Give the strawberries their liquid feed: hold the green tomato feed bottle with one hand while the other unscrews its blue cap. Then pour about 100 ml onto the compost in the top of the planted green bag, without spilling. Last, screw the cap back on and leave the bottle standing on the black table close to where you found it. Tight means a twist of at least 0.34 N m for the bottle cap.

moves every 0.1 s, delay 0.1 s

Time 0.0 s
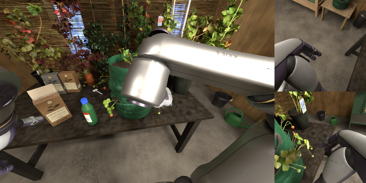C536 R518570328470576557595516528105t516488636i528615637m506616638r482616634 L419571284476577558550459576106t517512636i528385637m506384638r482384634

hold
R497502501501500499500
R493506501502499496500
R484513503503499492500
R475520505505498488500
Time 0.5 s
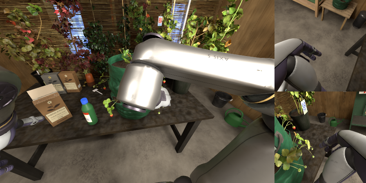C536 R515573328474576559595510529105t516488636i528615637m506616638r482616634 L419571284476577558550459576106t517512636i528385637m505384638r482384634

R467527507508497485500
R463531507511496483500
R460533508513494484500
R460533508514493486500
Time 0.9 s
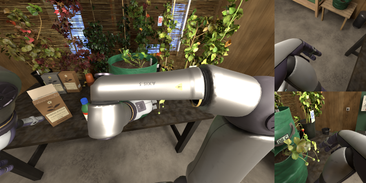C536 R502583332487572568593486533105t516488636i528615637m505616638r482616634 L419571284476577558550459576106t517512636i528385637m506384638r482384634

R462532508514492489500
R461531509514491492500
R462531510514489495500
R462531510513488497500
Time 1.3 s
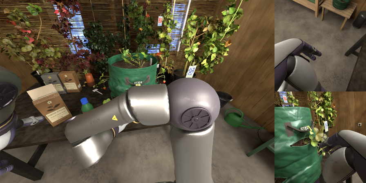C536 R485596336487557581585464539105t516488636i528615637m506616638r482616634 L419571284476577558550459576106t517512636i528385637m505384638r482384634

R463532510511488501500
R462533510509487504500
R463533511507486506500
R464533511506486508500
